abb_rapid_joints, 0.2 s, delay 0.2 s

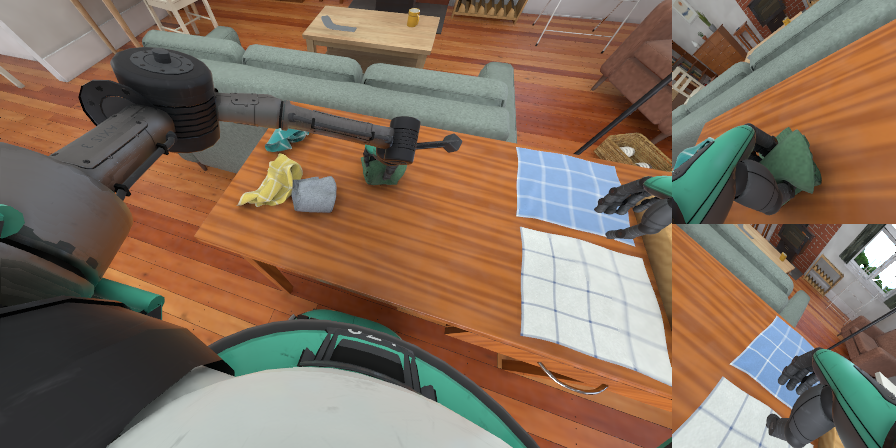R joints -22 66 28 119 59 -62 19, 445 -414 895, 1 0 -100, 100 0 1, 40, tips 15 19 124, 21 74 125, 4 74 125, -12 75 121, -28 77 109. L joints 87 19 -104 91 43 -77 101, 539 10 809, -1 -1 -100, -96 -29 1, 13, tips 16 -35 122, 21 -63 125, 4 -64 124, -13 -62 122, -28 -64 109. Torso joints 245. Base. Head 15 55. Camera 120 18 1278, 45 15 -88, 26 -97 -3
T_ROB_R: MoveAbsJ [-21.5,65.8,27.8,119.1,58.8,-61.8,18.5], vmax, fine, tool0;
T_ROB_R: g_MoveTo 39.9;
T_ROB_R: Set_thumb [15.3,19.2,123.7];
T_ROB_R: Set_index [20.8,73.9,125.1];
T_ROB_R: Set_middle [4.2,74.3,124.7];
T_ROB_R: Set_ring [-12.3,74.8,121.3];
T_ROB_R: Set_little [-28.0,76.6,109.5];
T_ROB_L: MoveAbsJ [87.2,19.0,-104.3,90.7,42.6,-76.8,101.4], vmax, fine, tool0;
T_ROB_L: g_MoveTo 13.2;
T_ROB_L: Set_thumb [15.6,-35.1,122.1];
T_ROB_L: Set_index [20.5,-62.6,124.6];
T_ROB_L: Set_middle [3.7,-64.0,124.3];
T_ROB_L: Set_ring [-12.8,-62.1,122.0];
T_ROB_L: Set_little [-28.0,-63.6,109.2];
Set_torso [244.8];
Set_base [0.0,0.0,0.0];
Set_head [14.9,55.1];

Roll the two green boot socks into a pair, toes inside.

T_ROB_R: g_MoveTo 39.5;
T_ROB_R: Set_thumb [15.4,19.2,123.7];
T_ROB_R: Set_index [20.8,73.7,125.1];
T_ROB_R: Set_ring [-12.3,74.9,121.3];
T_ROB_R: Set_little [-27.9,76.5,109.3];
T_ROB_L: MoveAbsJ [87.0,19.0,-103.1,88.8,45.5,-75.9,98.5], vmax, fine, tool0;
T_ROB_L: g_MoveTo 0.0;
T_ROB_L: Set_thumb [16.4,-43.7,119.9];
T_ROB_L: Set_index [20.3,-56.6,122.6];
T_ROB_L: Set_middle [4.2,-61.4,123.7];
T_ROB_L: Set_ring [-12.8,-60.4,121.5];
T_ROB_L: Set_little [-27.6,-61.8,109.3];
